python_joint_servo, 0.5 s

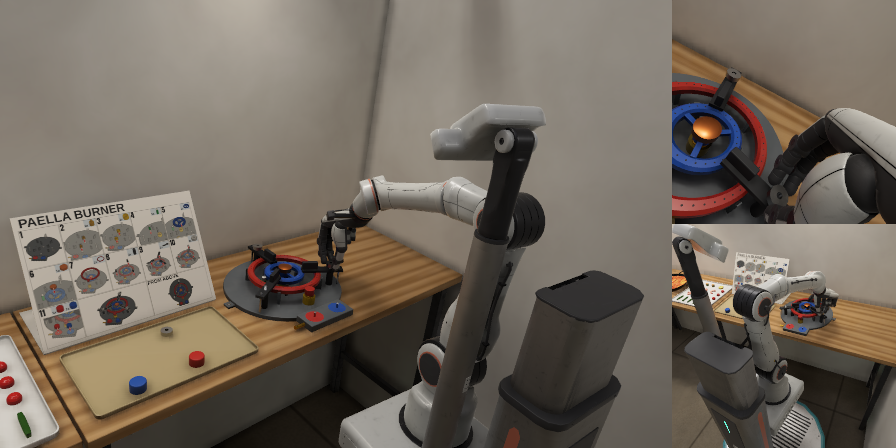R joints 5 -14 123 -14 38 -3, 553 -27 90, 2 0 -100, 99 -15 2, 20, tips 20 45 177, 34 86 178, 9 86 178, -14 61 79, -31 60 73. Torso joints 301. Base. Camera -480 796 760, 72 -57 -39, -58 -81 12
arm.servo_j([0.081, -0.242, 2.144, -0.244, 0.667, -0.055])
arm.gripper.move(0.020)
arm.move_thumb(0.020, 0.045, 0.177)
arm.move_index(0.034, 0.086, 0.178)
arm.move_middle(0.009, 0.086, 0.178)
arm.move_ring(-0.014, 0.061, 0.079)
arm.move_little(-0.031, 0.060, 0.073)
torso.move(0.301)
base.move(0.000, 0.000, 0.000)

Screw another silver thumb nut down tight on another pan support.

arm.servo_j([0.053, -0.159, 2.059, -0.271, 0.686, -0.028])
arm.gripper.move(0.028)
arm.move_thumb(0.021, 0.043, 0.176)
arm.move_index(0.034, 0.090, 0.178)
arm.move_middle(0.009, 0.090, 0.178)
arm.move_ring(-0.014, 0.061, 0.080)
arm.move_little(-0.030, 0.059, 0.073)
